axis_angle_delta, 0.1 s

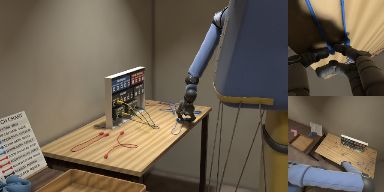R 316 -826 842, 17 -61 -77, 85 -31 43, 0, tips 0 -29 164, 15 1 171, -15 -25 119. Base. Camera 290 1586 1573, 12 -96 -23, -99 -13 0

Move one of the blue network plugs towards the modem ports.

position: -0.1 0.1 -0.1; thumb: 0.0 -0.1 -0.1; index: 0.0 -0.6 -0.3; middle: 0.0 0.0 0.0
base: 0.0 0.0 0.0
